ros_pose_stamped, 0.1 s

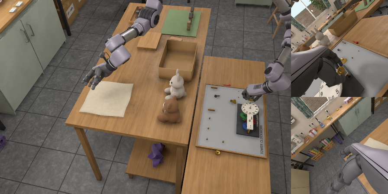R 774 -275 354, 87 -8 -49, -31 -86 -40, 96, tips 15 -12 123, 26 105 124, 5 106 125, -16 106 122, -40 102 103. L 216 386 91, -1 -3 -100, -9 100 -3, 27, tips 14 -26 124, 22 -68 126, 5 -68 125, -12 -43 56, -28 -41 51. Base. Camera 1383 535 1305, -53 -41 -74, -55 83 -6
right_pose: {position: {x: 0.7742, y: -0.2753, z: 0.3538}, orientation: {x: -0.828, y: 0.245, z: -0.495, w: 0.097}}
right_gripper: {position: 0.0960}
right_thumb: {thumb_x: 0.0150, thumb_y: -0.0121, thumb_z: 0.1231}
right_index: {index_x: 0.0259, index_y: 0.1054, index_z: 0.1244}
right_middle: {middle_x: 0.0050, middle_y: 0.1063, middle_z: 0.1253}
right_ring: {ring_x: -0.0161, ring_y: 0.1062, ring_z: 0.1217}
right_little: {little_x: -0.0397, little_y: 0.1020, little_z: 0.1032}
left_pose: {position: {x: 0.2165, y: 0.3856, z: 0.0911}, orientation: {x: 0.044, y: -0.999, z: 0.016, w: 0.005}}
left_gripper: {position: 0.0271}
left_thumb: {thumb_x: 0.0137, thumb_y: -0.0258, thumb_z: 0.1239}
left_index: {index_x: 0.0223, index_y: -0.0678, index_z: 0.1256}
left_middle: {middle_x: 0.0050, middle_y: -0.0679, middle_z: 0.1254}
left_ring: {ring_x: -0.0118, ring_y: -0.0431, ring_z: 0.0556}
left_little: {little_x: -0.0278, little_y: -0.0405, little_z: 0.0507}
base: {forward: 0.0000, left: 0.0000, turn_left: 0.000}

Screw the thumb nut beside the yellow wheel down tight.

right_pose: {position: {x: 0.7743, y: -0.2755, z: 0.3540}, orientation: {x: -0.828, y: 0.245, z: -0.495, w: 0.097}}
right_thumb: {thumb_x: 0.0150, thumb_y: -0.0120, thumb_z: 0.1231}
left_pose: {position: {x: 0.2158, y: 0.3850, z: 0.0910}, orientation: {x: 0.277, y: -0.961, z: 0.018, w: -0.004}}
left_gripper: {position: 0.0290}
left_thumb: {thumb_x: 0.0147, thumb_y: -0.0250, thumb_z: 0.1239}
left_index: {index_x: 0.0222, index_y: -0.0693, index_z: 0.1256}
left_middle: {middle_x: 0.0050, middle_y: -0.0691, middle_z: 0.1254}
left_ring: {ring_x: -0.0118, ring_y: -0.0421, ring_z: 0.0596}
left_little: {little_x: -0.0278, little_y: -0.0395, little_z: 0.0542}
base: {forward: 0.0002, left: -0.0001, turn_left: 0.000}
